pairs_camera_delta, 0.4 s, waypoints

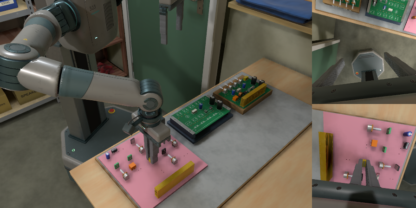R -13 176 909, 2 77 64, -64 -48 60, 11. L 64 -281 1107, 2 77 64, -47 57 -67, 128. Base. Camera 753, -2 -77 -64

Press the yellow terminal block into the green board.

R: position x=+0 y=-6 z=-3 rotation rx=+0.0 ry=-0.6 rz=-0.5 grip=-11 | L: position x=+0 y=+0 z=+0 | base forward=+0 left=+0 turn_left=+0.0
